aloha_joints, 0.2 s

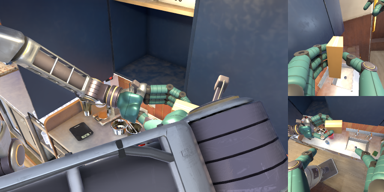R joints 0 10 15 83 16 72 39, 650 -19 231, 18 66 -73, 89 -43 -16, 157, tips 0 -94 232, 37 165 206, 0 91 235, -37 162 209. L joints 95 -23 69 139 121 59 -69, 692 219 107, 92 -36 -14, -39 -88 -28, 45, tips 0 38 231, 37 -36 234, 0 -36 234, -37 -36 234. Torso joints 439. Camera 498 -365 636, 9 80 -59, 99 -11 0
[1.659, -0.410, 1.206, 2.418, 2.118, 1.036, -1.211, 0.22, 0.000, 0.038, 0.231, 0.037, -0.036, 0.234, 0.000, -0.036, 0.234, -0.037, -0.036, 0.234, 0.000, 0.171, 0.268, 1.445, 0.280, 1.255, 0.687, 0.78, 0.000, -0.094, 0.232, 0.037, 0.165, 0.206, 0.000, 0.091, 0.235, -0.037, 0.162, 0.209, 0.439]

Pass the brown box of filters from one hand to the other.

[1.686, -0.397, 1.325, 2.385, 2.116, 1.010, -1.253, 0.15, 0.000, 0.027, 0.228, 0.037, -0.031, 0.232, 0.000, -0.030, 0.232, -0.037, -0.030, 0.232, -0.092, 0.254, 0.262, 1.321, 0.116, 1.299, 0.883, 0.78, 0.000, -0.094, 0.232, 0.037, 0.164, 0.206, 0.000, 0.092, 0.235, -0.037, 0.165, 0.206, 0.440]
